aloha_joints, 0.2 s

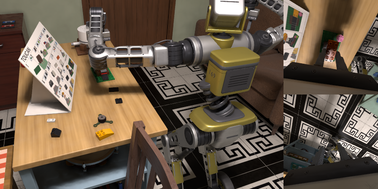R joints 122 78 -82 128 -58 115 -72, 269 -301 1026, 0 0 -100, -76 -65 0, 42. L joints 73 79 -54 93 -93 109 16, 394 471 932, 1 0 -100, 7 -100 0, 31. Torso joints 302. Base. Camera -806 643 1509, 77 -27 -57, -31 -95 2
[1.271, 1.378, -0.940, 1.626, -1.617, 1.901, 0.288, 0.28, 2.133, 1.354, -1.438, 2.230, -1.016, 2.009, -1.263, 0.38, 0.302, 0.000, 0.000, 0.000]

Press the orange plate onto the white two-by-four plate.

[1.238, 1.381, -0.960, 1.624, -1.615, 1.872, 0.284, 0.17, 2.133, 1.346, -1.438, 2.227, -1.015, 2.009, -1.259, 0.38, 0.301, 0.000, 0.000, 0.000]
